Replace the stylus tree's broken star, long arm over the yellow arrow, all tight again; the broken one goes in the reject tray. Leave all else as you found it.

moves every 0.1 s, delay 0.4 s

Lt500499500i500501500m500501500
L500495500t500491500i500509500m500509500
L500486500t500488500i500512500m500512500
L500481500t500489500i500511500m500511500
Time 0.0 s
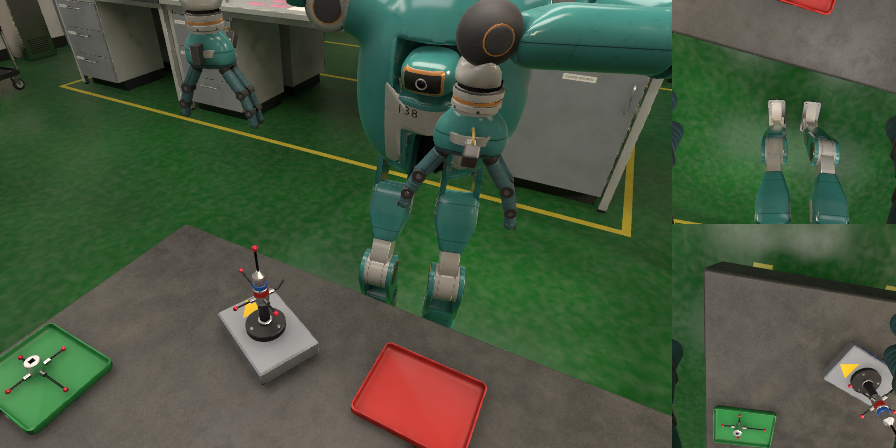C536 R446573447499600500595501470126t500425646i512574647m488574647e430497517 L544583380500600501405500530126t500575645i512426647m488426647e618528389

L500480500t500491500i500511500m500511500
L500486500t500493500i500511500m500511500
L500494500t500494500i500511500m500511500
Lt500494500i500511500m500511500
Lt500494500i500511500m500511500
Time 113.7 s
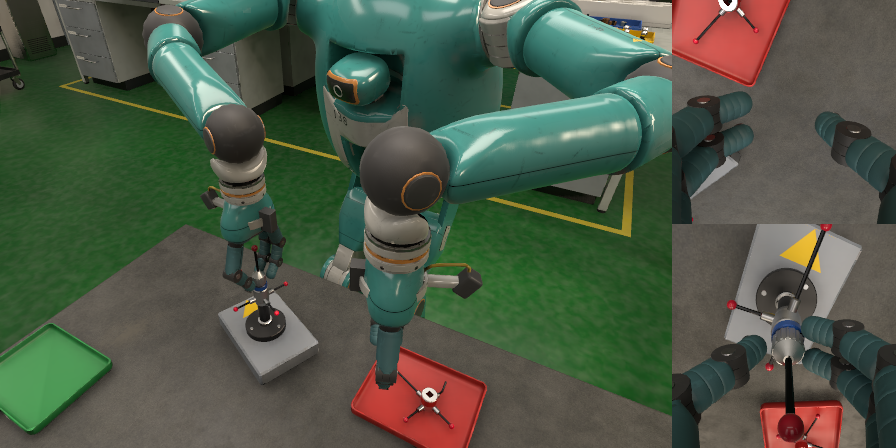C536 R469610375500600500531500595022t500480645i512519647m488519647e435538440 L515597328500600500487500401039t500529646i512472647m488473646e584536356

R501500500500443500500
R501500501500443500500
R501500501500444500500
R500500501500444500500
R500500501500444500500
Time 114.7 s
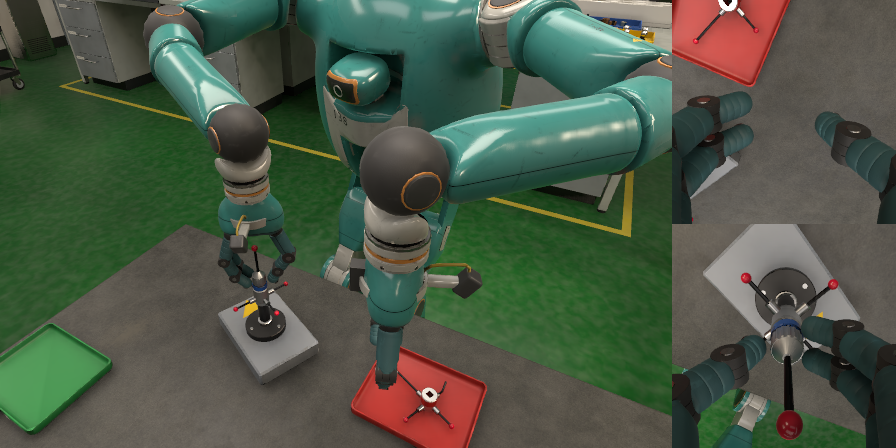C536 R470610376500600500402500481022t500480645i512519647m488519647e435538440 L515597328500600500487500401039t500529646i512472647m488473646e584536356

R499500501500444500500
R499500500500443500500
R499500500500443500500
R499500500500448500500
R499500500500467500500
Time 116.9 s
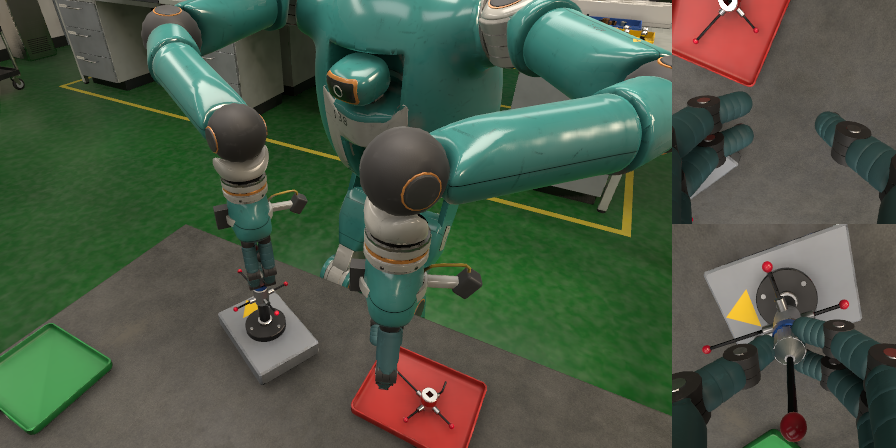C536 R469610376500600500524500403008t500488645i512513646m488512646e434538440 L515598328500600500487500401039t500529646i512472647m488473646e584536356

R500499499500554500500
R500499499500553500500e501496499
R500499499500553500500
R500499499500554500500
R499499499500554500500
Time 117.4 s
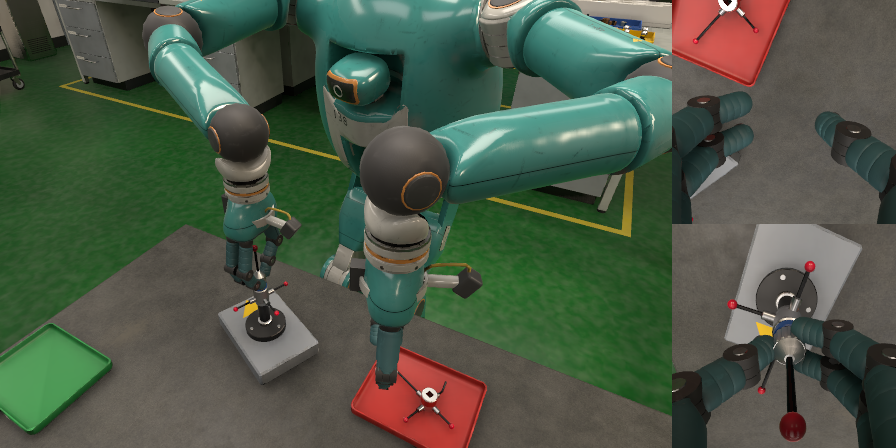C536 R470610376500600500433500426007t500488645i512513646m488512646e435538440 L515597328500600500487500401039t500529646i512472647m488473646e584536356

R499499499500554500500
R499499499500554499500
R499499499500554499500
R499499500500553500500
R499499500500553500500
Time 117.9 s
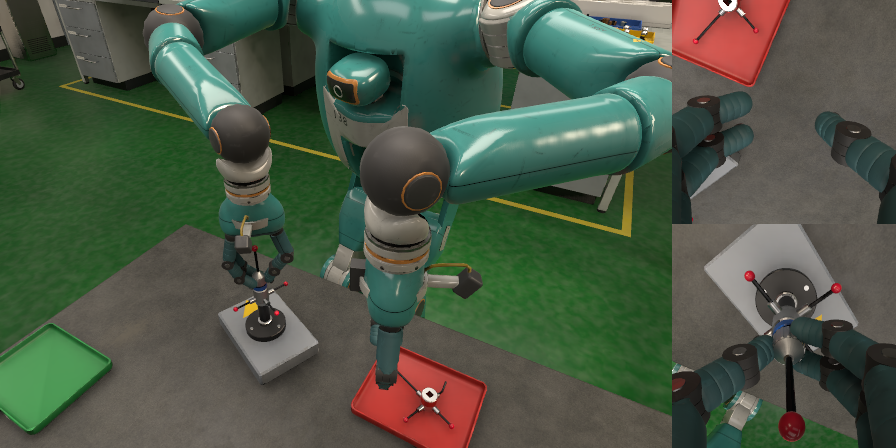C536 R470611375500600500401500515007t500487645i512512646m488512646e435538439 L515597328500600500487500401039t500529646i512472647m488473646e584536356

R498499500500554500500
R498499500500554500500
R498499500500554500500
R498499501500553500500
R498499501500553500500
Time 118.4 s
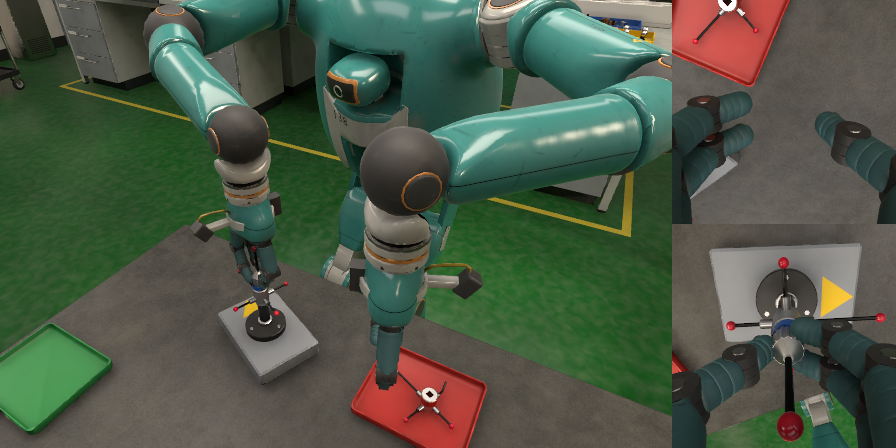C536 R470611375500600500458500591007t500487645i512512646m488512646e435538439 L515597328500600500487500401039t500529646i512472647m488473646e584536356

R499499501500554500500
R499499501500554500500t500530481i500476488m500476488
R499499501500554499500
R499499501500550499500
R500499501500532500500
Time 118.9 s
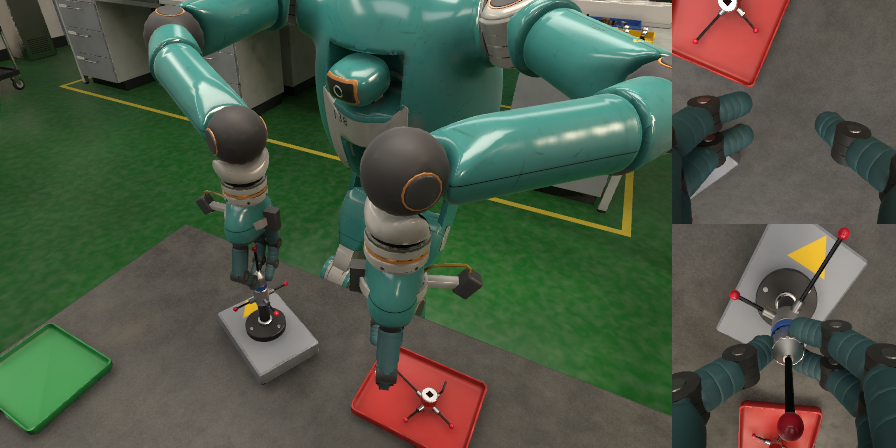C536 R469611375500600500553500585007t500487645i512511646m488512646e435538440 L515598328500600500487500401039t500529646i512472647m488473646e584536356

Rm500473487
R501499500500503500500
hold
hold
R501499500500514500500
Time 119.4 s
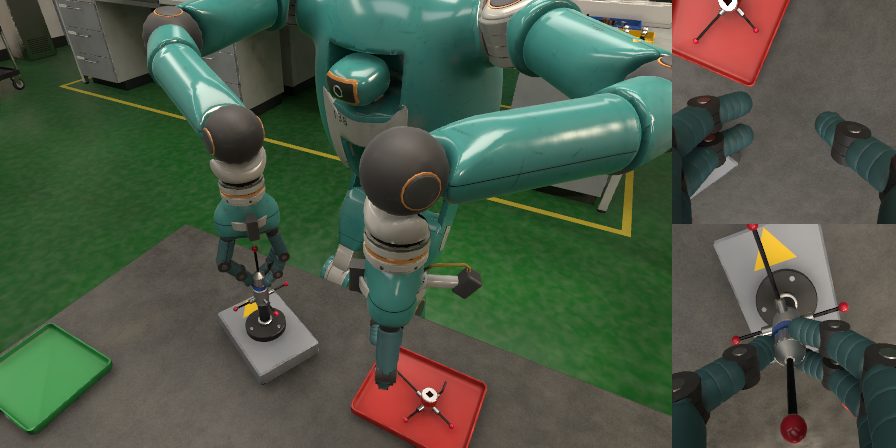C536 R469611375500600500594500534007t500488644i512511646m488514647e435538440 L515597328500600500487500401039t500529646i512472647m488473646e584536356

R500499501500526500500
R500499500499520501500
R501499500500508501500
hold
R500499500500501500500
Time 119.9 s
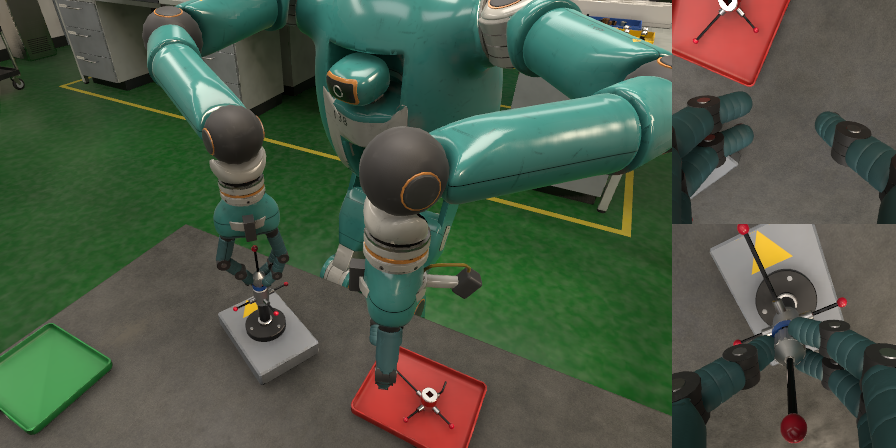C536 R469611376501600500599499516007t500488644i512511646m488514647e434538440 L515598328500600500487500401039t500529646i512472647m488473646e584536356

hold
R500499500500503500500
R500499500500514500500
R501499500500524500500t500529482i500478489m500472486
R501499500500519500500
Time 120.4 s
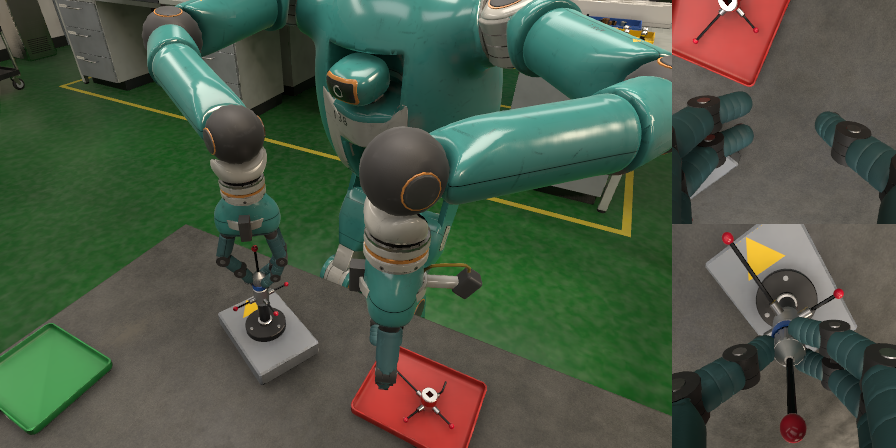C536 R469611376500600500600500509007t500488644i512511646m488513647e434538440 L515598328500600500487500401039t500529646i512472647m488473646e584536356

hold
hold
R500499500500515501500
R500499500500527501500
R500499500499520500500
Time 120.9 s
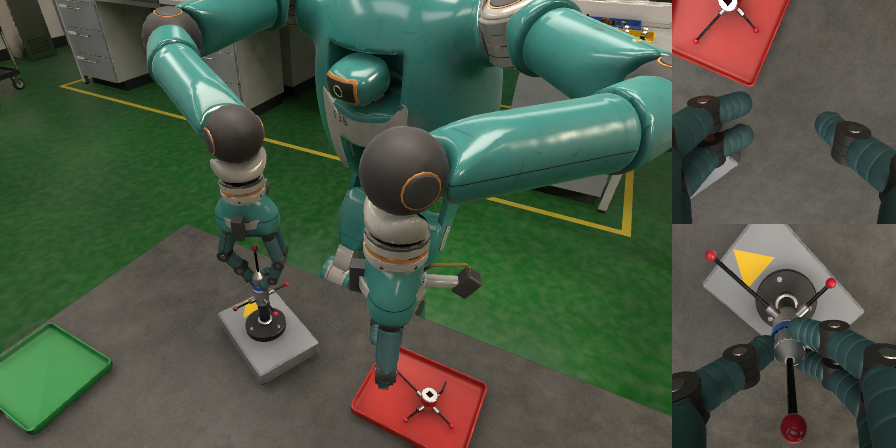C536 R469611376501600500599499486007t500488644i512511646m488514647e434539440 L515597328500600500487500401039t500529646i512472647m488473646e584536356

R500499498499508500500i500482491m500469484
Ri500486492
hold
Rt500523488i500490495m500476489
Rt500508496i500496498m500491497
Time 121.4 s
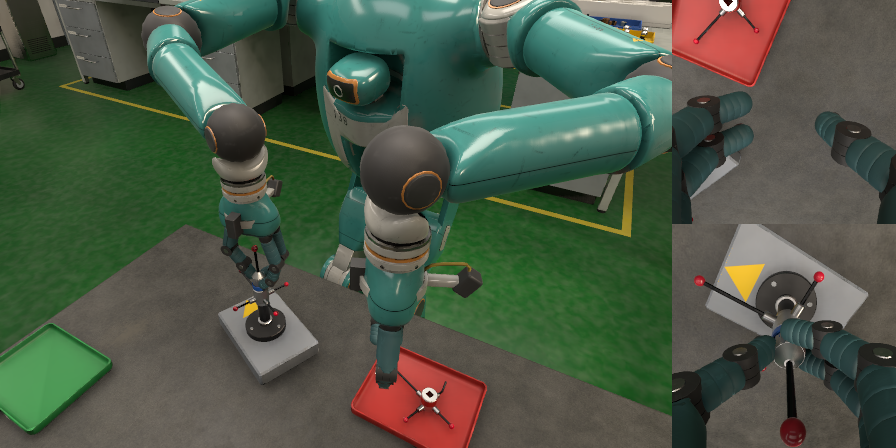C536 R469611377501600500592499462006t500488644i512506645m488515647e434539441 L515597328500600500487500401039t500529646i512472647m488473646e584536356

Rt500499500i500501500m500501500
Rt500498500i500502500m500502500
Rt500497500i500503500m500503500
Rt500497500i500504500m500504500
Rt500489500i500516500m500508499
Rt500491500i500520501m500506499
Ri500520501
Rt500498501i500509501
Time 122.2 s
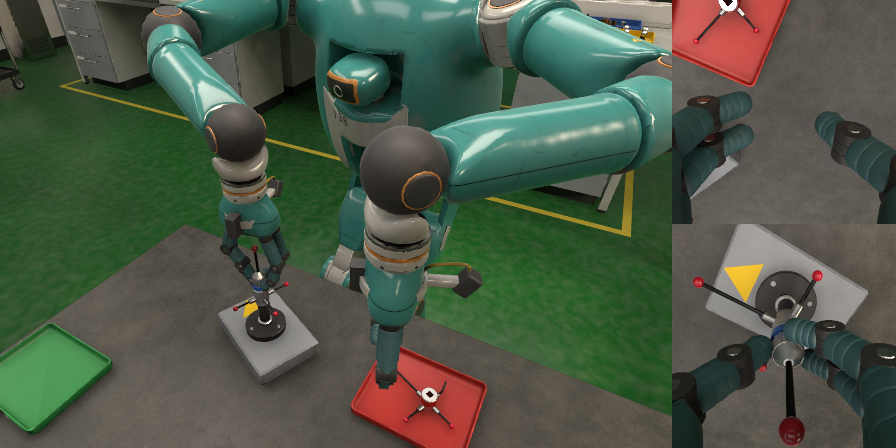C536 R469611376500600500592500461013t500484645i512508645m488519648e434538440 L515597328500600500487500401039t500529646i512472647m488473646e584536356

Ri500500501
hold
Ri500496500
hold
hold
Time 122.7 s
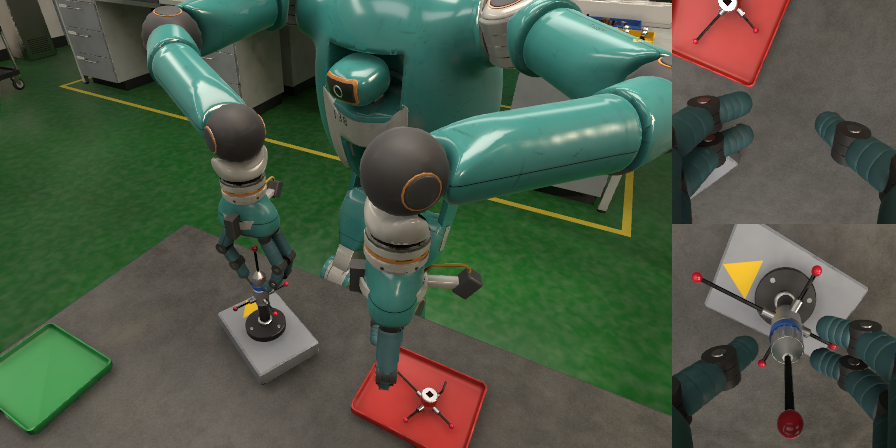C536 R469610376500600500592500461034t500475646i512528646m488525647e434538440 L515598328500600500487500401039t500529646i512472647m488473646e584536356

Rt500492500i500507500m500507500
R500500500500501500500
hold
R500500500500500500500
hold
R500498500
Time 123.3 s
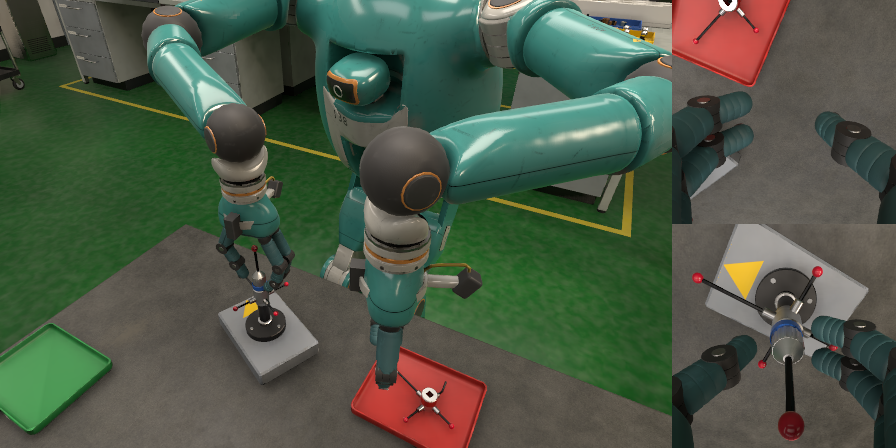C536 R469610376500600500592500461042t500470646i512529647m488529647e434538440 L515598328500600500487500401039t500529646i512472647m488473646e584536356

R500491500
R500482500
R500469501
R499458501
R495451501
R490452503
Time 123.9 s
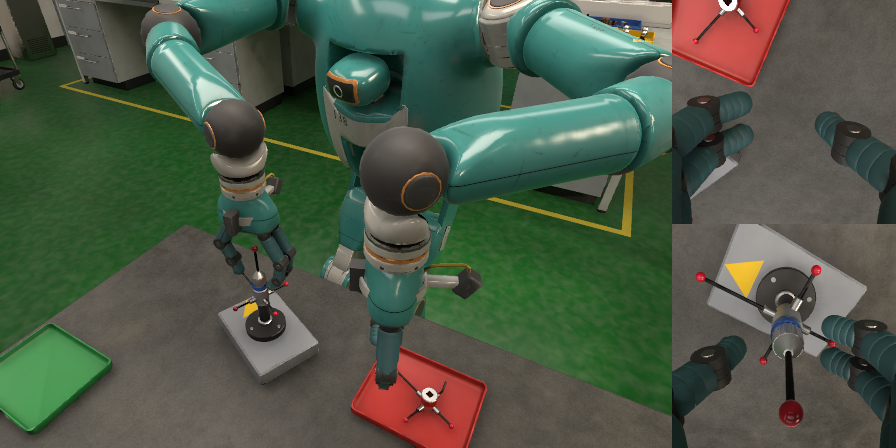C536 R469607376500600500592500460047t500467646i512532647m488531647e434536440 L515598328500600500487500401039t500529646i512472647m488473646e584536356

R474467508
R458484512
R449496515
R448500515
R448503515
